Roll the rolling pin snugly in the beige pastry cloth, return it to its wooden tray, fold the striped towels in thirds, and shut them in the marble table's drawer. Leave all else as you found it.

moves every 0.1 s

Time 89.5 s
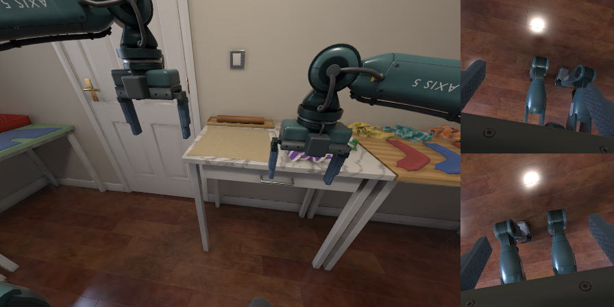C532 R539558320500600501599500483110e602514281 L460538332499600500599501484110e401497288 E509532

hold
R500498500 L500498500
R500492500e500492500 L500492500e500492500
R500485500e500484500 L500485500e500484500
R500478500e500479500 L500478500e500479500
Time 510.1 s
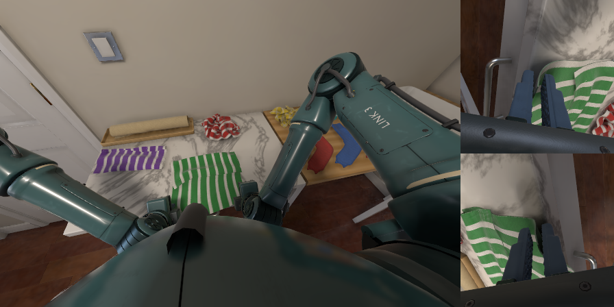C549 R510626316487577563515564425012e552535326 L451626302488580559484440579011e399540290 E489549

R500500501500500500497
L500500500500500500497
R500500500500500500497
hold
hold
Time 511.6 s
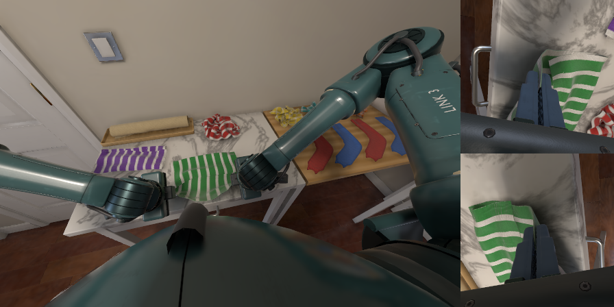C549 R508613323492589544518545413002e572525323 L449614309491589545483455587002e388529281 E489549

R497490516492500499500e508486495 L497489516492500498500
R496491517492500499500 L496491517493500498500
R496491517492500499500 L497491517493500499500
R496491517493500498500 L497491518493500499500
R496492518493500499500 L497493518492500499500
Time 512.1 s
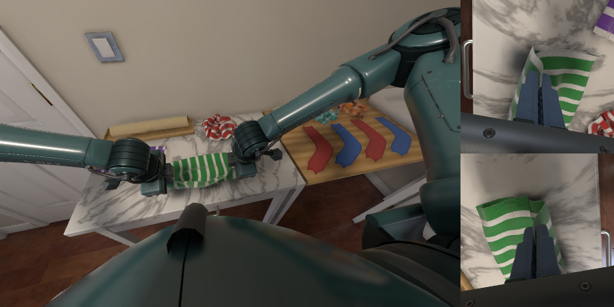C549 R507609332494595531519532407002e575519321 L447609318493595532482468593002e388523279 E489549

R495495518492500499500 L496495518492500498500
R496498518490500498500 L496498518490500498500
R496501518488500497500 L496501518488500498500
R496504519487500497500 L497504519487500497500
R496506519487500497500 L496506519487500497500
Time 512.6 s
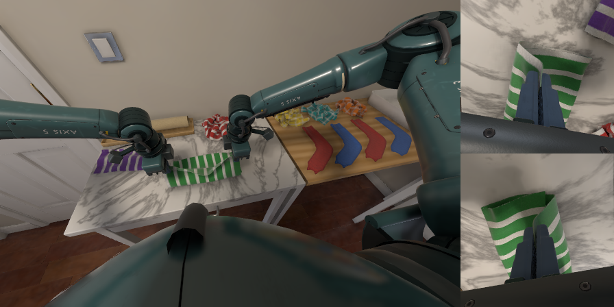C549 R505608342498599513520513403002e572521322 L445608328497599513480487597002e391523282 E489549

R495506518487500498500 L496506519487500497500
R495505518487500498500 L496506518487500498500
R496506518487500497500 L497506518487500498500
R496507517488499497500 L497507516488500497500
R496509515491499498500 L497509514490500497500
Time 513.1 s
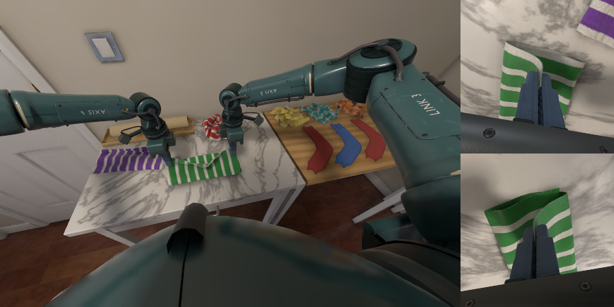C549 R503611351503599488520488403002e563530325 L444612337502599488480512597002e398530289 E489549

R497510513493500499500 L497511513493500499500
R498511511494500499500 L498512511495501499500
R498512510495500499500 L499512510495500499500
R497512509495500499500 L498512510495500499500
R498512510495500499500 L498513510495500499500
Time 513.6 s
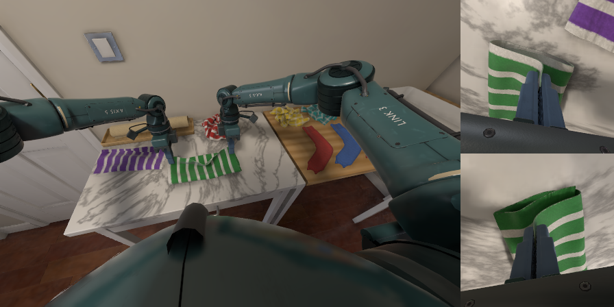C549 R501617357505597477520476405002e555538326 L443617343505597477481523595002e405538295 E489549

R498513510495500499500 L498513509495500499500
R498513511495500499500 L498513509494500499500
R497512510495500499500 L498513510494500499500
R498511509495500499500 L498512509495500499500
R499508506 L499507506497500500500
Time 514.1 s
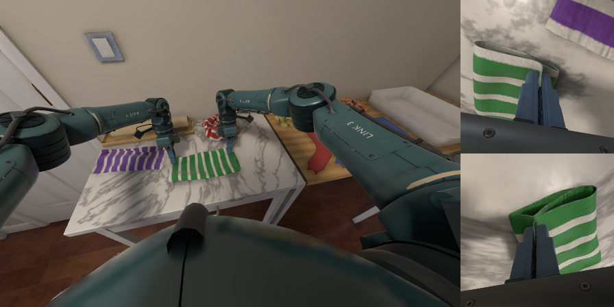C549 R501624362506594467519466408002e542548325 L441624348507594467481534592002e416547299 E489549

hold
L500500500
hold
hold
hold
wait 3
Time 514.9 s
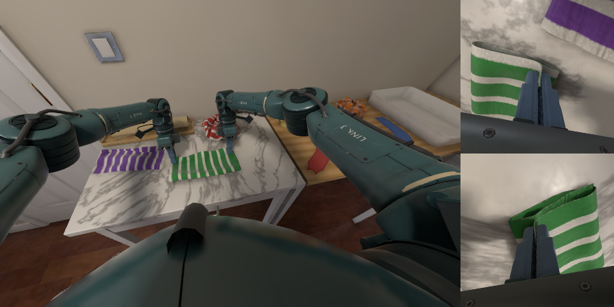C549 R501625362507594467519466408002e540549324 L441625349506594466481534592002e418548299 E489549

R500501502502500500510 L499501501502500500510
R499502503504500501511 L499502503505500501511
R499503504506500501500 L499502504506500501500
R499503504506500501507 L500502504506500501507
R499503504506500501500 L499503504506500501500
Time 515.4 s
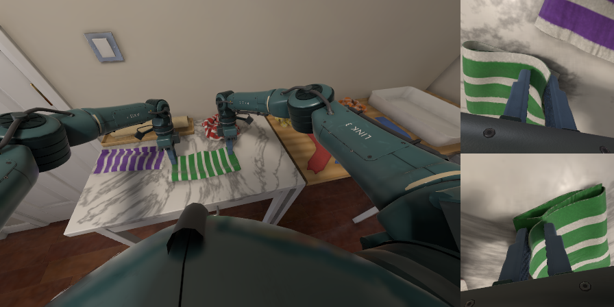C549 R500626364506596473519472406017e543547325 L441625350505596472481528594017e415546298 E489549

R499503505507500501507 L499503505507500501507
R499502507508500502500 L498502507508500502500
R498500509508500502506 L498500510509500502506
R498500510509500502500 L498500511509500502500
R498500510509500502507 L498500511509500502507
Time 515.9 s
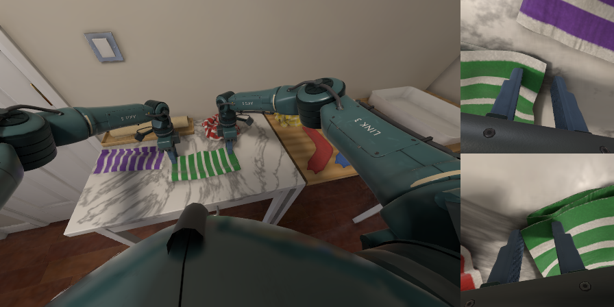C549 R499626368503599488520488403033e548544326 L440626354502599488481512597033e411544297 E489549

R498500511509501502500e507491500 L498500511509500502500
R498499510509500502505e504491501 L498499510509500501505e495492499
R499495505 L499496505506500501500
R500491500502500501505 L500491500502500500505
R501490498 L501489497
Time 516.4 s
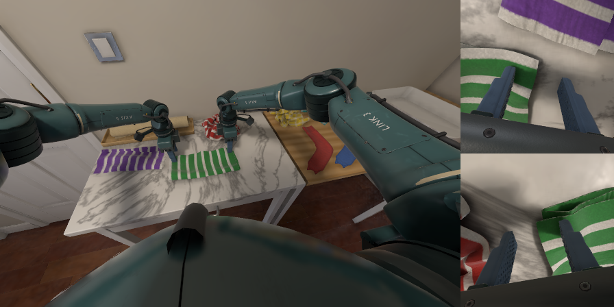C549 R499624371500600500520500402050e551540326 L439625358500600500481500598050e409540296 E489549

R501491495 L501490496
R502494488 L503494489
R504498481 L504498481
R506501477 L504501477
R505501476 L504501477
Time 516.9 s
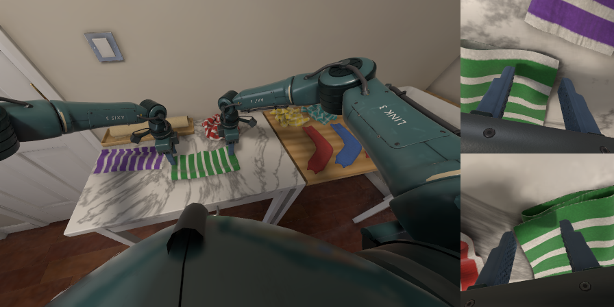C549 R500622365500600500520500402050e557536326 L441622352500600500481500598050e404536294 E489549

R505501477 L504500477
R505501479 L504501478
R503500486 L503501486
L501500495
hold
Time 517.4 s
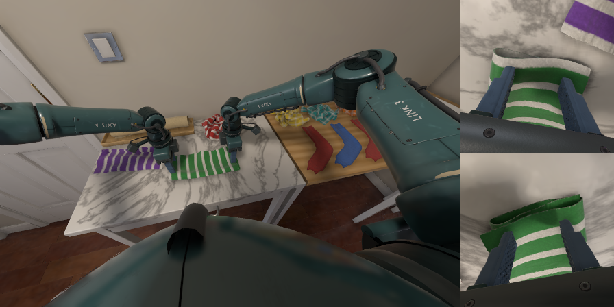C549 R502622356500600500520500402050e562533326 L442622342500600500481500598050e399534291 E489549

hold
R500500500
hold
R500502501 L500502501
R499506502500500499500 L500506502
R498509503 L501509503
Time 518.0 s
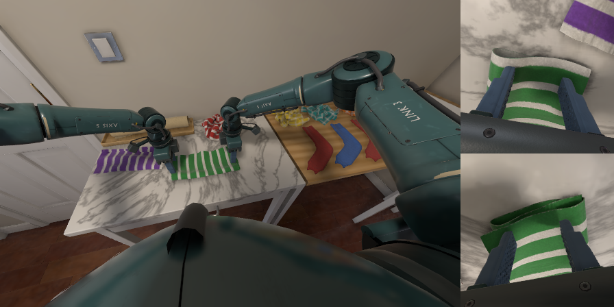C549 R502623356500600500520500402050e561534326 L442623343500600500481500598050e400535291 E489549

R498510503 L501511504
R499508503 L500509503
R499506502 L500507502
R499505500 L500505501
R500505500 L500505500
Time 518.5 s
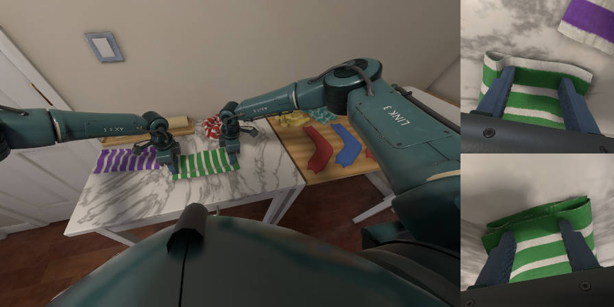C549 R501627357501600500520500402050e559537326 L443628344500600500481500598050e401537292 E489549

R500504500 L500504500
R500502500
hold
hold
R501501493 L500502492
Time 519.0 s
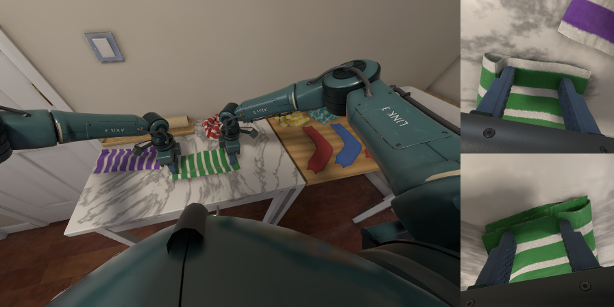C549 R501628357500600500520500402050e559537326 L443628344500600500481500598050e402538292 E489549

R502501485 L501502485
R502501481 L501501481
R502501481e504493499 L501501480e492493495
R502501482e504493499 L501501481e494492496
R502501481e505494499 L501501481
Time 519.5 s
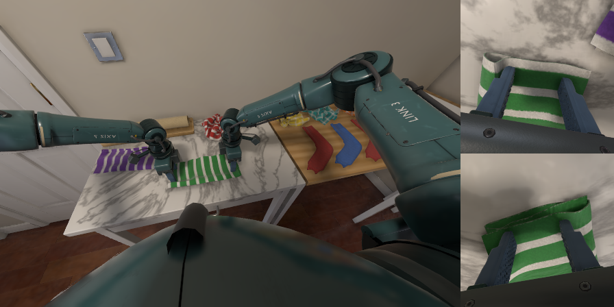C549 R501628349500600500521500402050e561534326 L443628335500600500481500598050e398535290 E489549

R502501481e505494499 L500501481
R502501482 L500501481
R502501482 L501501481
R502501482 L501501481
R502501482 L501501481
